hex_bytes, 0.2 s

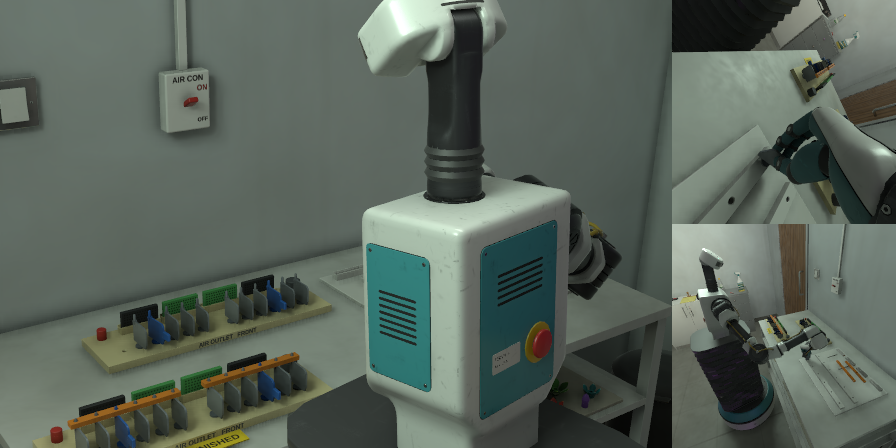R 175 759 1650, -25 96 10, -56 -6 -83, 0, tips 15 40 124, 24 54 125, 6 54 125, -10 40 63, -21 39 57. Base. Camera 822, 1 35 94, 100 -2 0

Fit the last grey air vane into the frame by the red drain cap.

7DF804794800800800FFF8008008008008008008008008008008007F28038007F2800800800
